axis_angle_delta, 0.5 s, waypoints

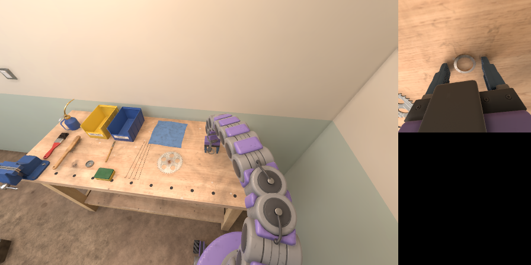R 664 119 18, 0 0 -100, 0 -100 0, 67. Base. Head 5 48. Camera 54 149 879, 66 6 -75, 9 -100 0

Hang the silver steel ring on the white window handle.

position: 0.0 0.0 -0.6
base: 0.0 0.0 0.0
